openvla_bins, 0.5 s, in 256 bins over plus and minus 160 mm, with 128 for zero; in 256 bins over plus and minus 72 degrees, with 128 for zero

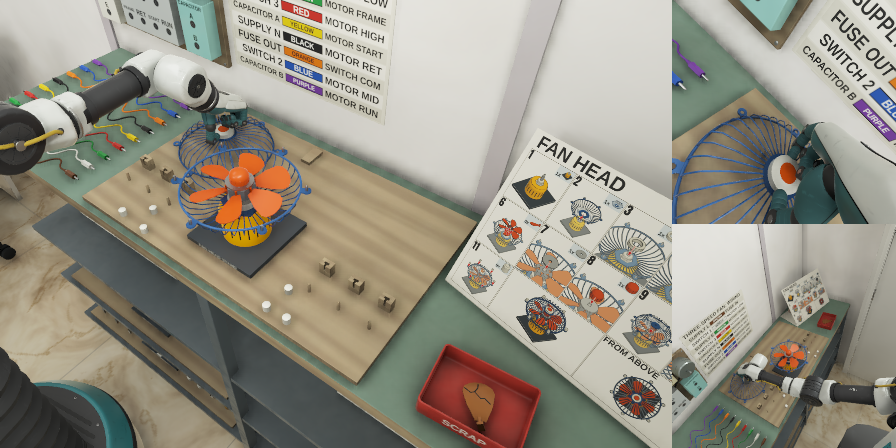R -245 -196 1122, -2 69 73, 45 -64 62, 22, tips 16 22 106, 16 75 107, 7 44 69, -10 40 61, -21 40 55. Base. Camera 731, 1 -69 -72

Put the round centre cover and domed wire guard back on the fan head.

129 125 126 128 128 128 20 128 128 128 128 128 128 128 128 125 128 129 125 128 128 126 128 128 128
